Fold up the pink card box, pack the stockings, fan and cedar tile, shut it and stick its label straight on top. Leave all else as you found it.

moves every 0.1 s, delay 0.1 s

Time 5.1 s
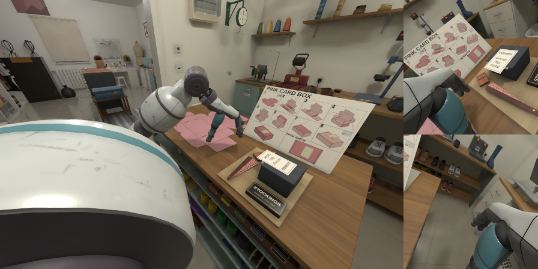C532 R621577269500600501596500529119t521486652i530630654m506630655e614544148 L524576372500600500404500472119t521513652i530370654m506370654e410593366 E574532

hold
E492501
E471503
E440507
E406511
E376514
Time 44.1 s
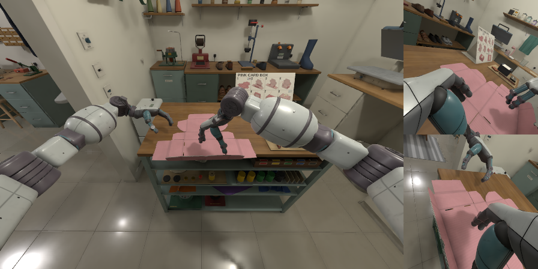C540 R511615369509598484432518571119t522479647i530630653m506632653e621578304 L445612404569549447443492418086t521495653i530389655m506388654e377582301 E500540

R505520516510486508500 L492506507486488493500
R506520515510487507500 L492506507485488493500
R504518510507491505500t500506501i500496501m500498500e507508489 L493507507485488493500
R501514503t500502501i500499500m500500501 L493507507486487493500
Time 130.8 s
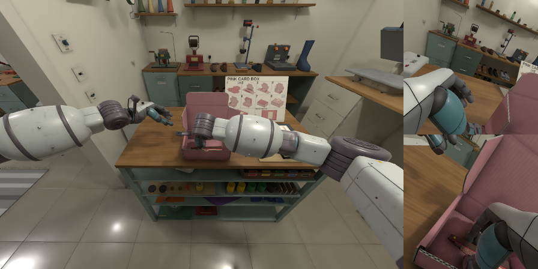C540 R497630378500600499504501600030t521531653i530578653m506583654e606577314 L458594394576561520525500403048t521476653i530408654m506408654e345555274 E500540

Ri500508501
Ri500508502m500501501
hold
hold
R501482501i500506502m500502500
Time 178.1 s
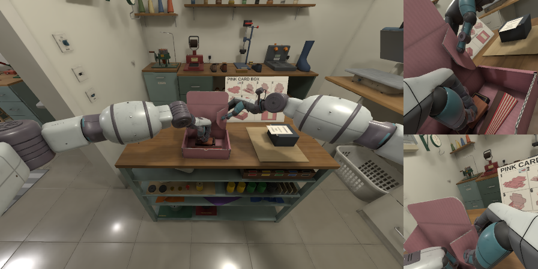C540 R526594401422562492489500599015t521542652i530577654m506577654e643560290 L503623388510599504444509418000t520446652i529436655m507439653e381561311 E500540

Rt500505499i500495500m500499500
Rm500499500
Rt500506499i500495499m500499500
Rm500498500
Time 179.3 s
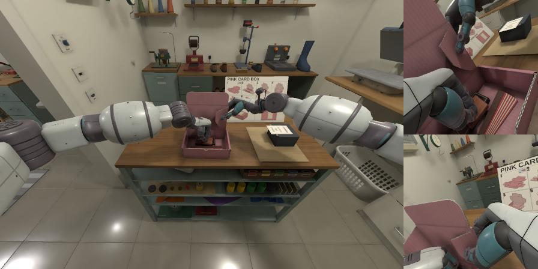C540 R526594401422562492489500599006t521546652i530573654m506572654e643560290 L503623388510599504444509418000t520446652i529436655m507439653e382561311 E500540

R500502502t500507498i500495498m500499499
R497502503t500509497i500494497m500498499
R494502503t500509497
R492502504t500511497i500492498m500498500
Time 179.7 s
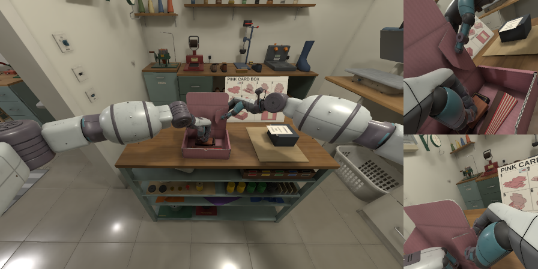C540 R526594402422562492489500599003t521548652i530571653m506571653e643560290 L503623388510599504444509418000t520446652i529436655m507439653e381561311 E500540

R490502503t502513495i500490497m500497499
R490502503t502516494i500488496 L499512500500500500500
Rt503519493i499487495m500496498
Rt504522492i499486495m500495498
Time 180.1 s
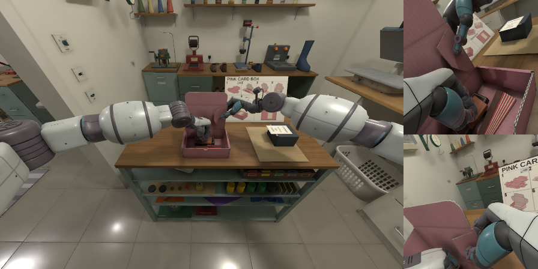C540 R524594402422562492490500599002t520548651i530571653m506570653e642560291 L503623388509599504444509418000t520446652i529436655m507439653e381561311 E500540

Rt504524490i499484493m500494497
hold
hold
R500502502500500500500
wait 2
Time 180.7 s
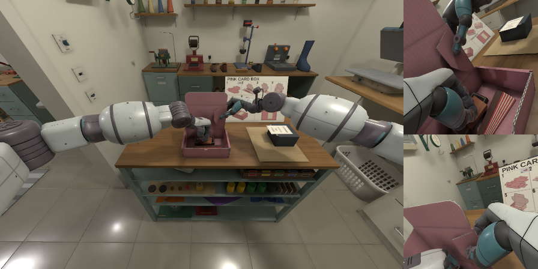C540 R524593402422562492490500599001t520549651i529571653m505570653e642560291 L503623388510599505444509418000t520446652i529436655m507439653e381561311 E500540

hold
R500502502
hold
Lt504484493m500503498
Li500513494m499503499
Lt503485493
Rt502513496i501491497m501496499 Lt505476489i500518492m500506498
Rt500501500i500499500m500499500 Lt506471486i499521490m501508496
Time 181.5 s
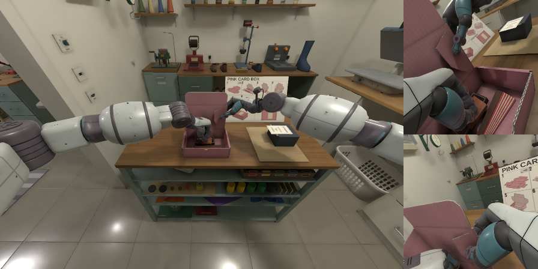C540 R524593402422562492490500599001t520549651i529571653m505570653e642560291 L503623388510599505444509418000t519446651i530436654m505439652e381561311 E500540

Rt500499500i499500500m500501500
Ri499501500
Rt500500499m500501499 Lt507473487i499520490
Rt500500499i500501499m500501499 Li499521490
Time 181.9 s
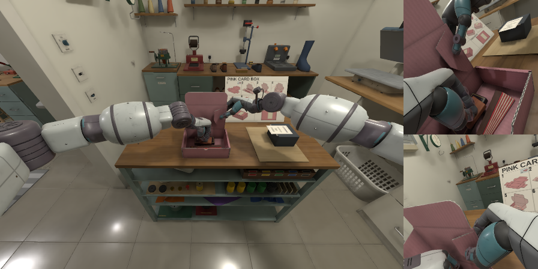C540 R524593402422562492490499599005t520546652i528572654m506572653e642560291 L503623388510599504444509418000t518443650i529438654m505439652e381562311 E500540

Rt500497500i500504500m500505500 Lm502509496
Rt501490501i501509500m500509501
Rt502489501i501510500 Lt507473487
Rt502490501i501506501m500504501
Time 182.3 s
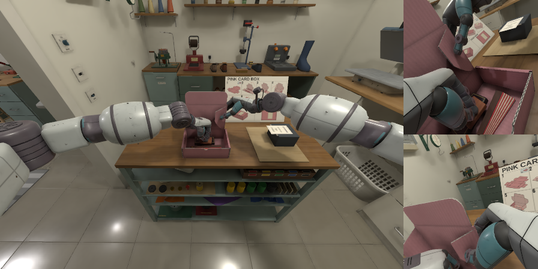C540 R524594402422562492490500599016t519541652i529578654m506577653e642560291 L503623388510599505444509418000t519443650i531438654m505438652e381562311 E500540

R505501500t502492501i501503501m500502501
R516501498499499500500t502493501m500503501
R527501497499498500500
R535500498500498501500t501500500i500499500
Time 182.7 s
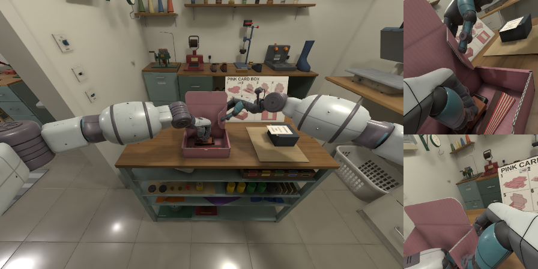C540 R528594401422562491489500599035t522528654i530584655m506583654e645561288 L503623388510599505444510418000t519443650i531438654m505438653e381562311 E500540

R534493498500498498500t499504500
R530478499500500494500e512481489
R520462501501501489500t499503500e508467497 L499511499501501501500
R512452502501502484500 L498511498505504500500
